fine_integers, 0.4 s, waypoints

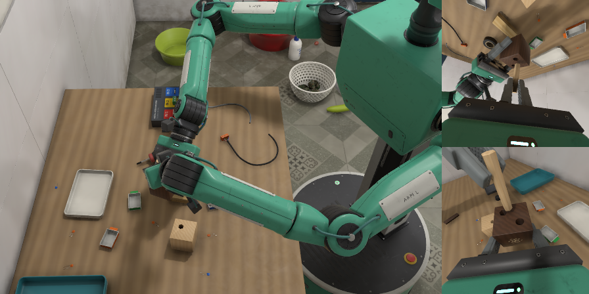R 692 -174 111, 69 50 -53, 58 -82 -1, 60. L 707 -150 221, -6 -71 -70, 100 -9 1, 13. Base. Camera 967 547 1174, -34 -54 -77, -85 53 0
69207,-17427,11092,-23945,-7543,-13193,5985,70699,-15023,22076,18415,16818,-7647,1258,0,0,0

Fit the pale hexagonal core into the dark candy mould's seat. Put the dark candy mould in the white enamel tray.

69202,-17424,11126,-23938,-7544,-13204,4957,70620,-14842,22064,18392,16821,-7620,1,-4,6,0
